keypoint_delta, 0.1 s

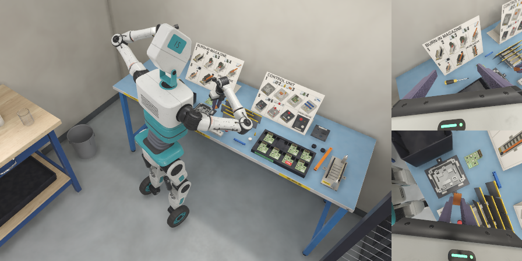R 190 1371 1463, -8 98 19, 92 0 39, 23. L -38 1137 1765, 55 77 34, 53 0 -85, 128. Base. Camera 1505, 3 74 67, 100 -4 0

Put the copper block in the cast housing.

R458517539526504483479503474 L500500500500500500500500500 B500500500
